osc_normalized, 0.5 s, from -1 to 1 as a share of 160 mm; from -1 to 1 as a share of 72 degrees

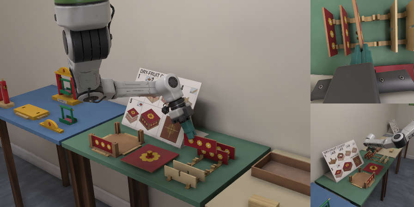R 812 71 121, 7 -46 -89, -99 -16 0, 5. Base. Camera -265 -908 810, 63 69 -35, 72 -69 -6

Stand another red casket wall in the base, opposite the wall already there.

[-0.172, 0.356, 0.079, -0.001, 0.000, 0.398, 1.00, 0.000, 0.000, 0.000]
